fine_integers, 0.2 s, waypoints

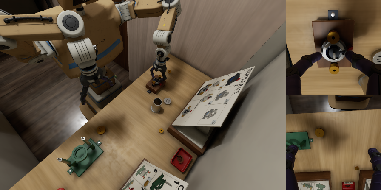R 368 -176 285, 0 0 -100, 0 100 0, 126, tips 0 -74 146, 0 74 147. L 401 222 85, 0 0 -100, 99 11 0, 43, tips 0 30 146, 0 -29 146. Base. Camera 736 -299 832, -35 41 -85, 70 71 6
36805,-17578,28509,-5,-31392,16,12610,0,-7440,14611,0,7365,14673,40053,22197,8480,21006,23348,-61,4262,0,3009,14562,0,-2914,14634,0,0,0

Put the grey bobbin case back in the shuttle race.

36850,-17590,28465,-7,-31402,9,12610,0,-7436,14613,0,7360,14675,40053,22197,10480,21096,23242,-49,4402,0,3029,14545,0,-2973,14626,3,1,0
